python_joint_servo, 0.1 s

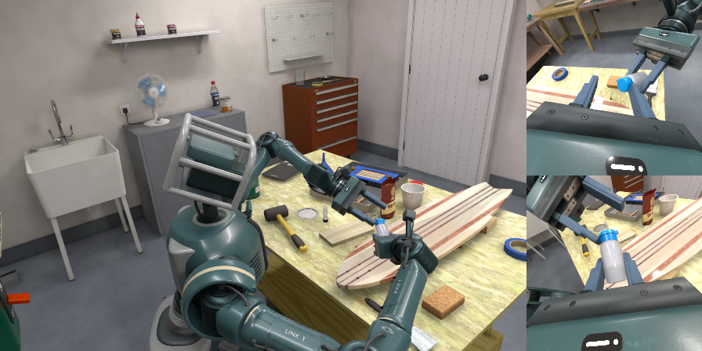R joints 87 43 -78 93 -40 49 -55, 497 -16 213, 1 94 -34, 100 -1 -1, 32. L joints 127 46 -109 122 -120 35 37, 498 38 260, 69 -59 -41, -72 -57 -40, 56. Torso joints 263. Base. Camera 129 -836 794, 5 92 -39, 99 -9 -8
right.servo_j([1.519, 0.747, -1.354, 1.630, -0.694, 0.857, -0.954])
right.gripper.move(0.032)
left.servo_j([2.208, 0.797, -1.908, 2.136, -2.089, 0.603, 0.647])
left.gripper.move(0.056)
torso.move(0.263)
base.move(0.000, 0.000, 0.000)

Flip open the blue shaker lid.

right.servo_j([1.514, 0.751, -1.352, 1.628, -0.691, 0.871, -0.968])
right.gripper.move(0.024)
left.servo_j([2.239, 0.826, -1.925, 2.125, -2.037, 0.590, 0.593])
left.gripper.move(0.054)
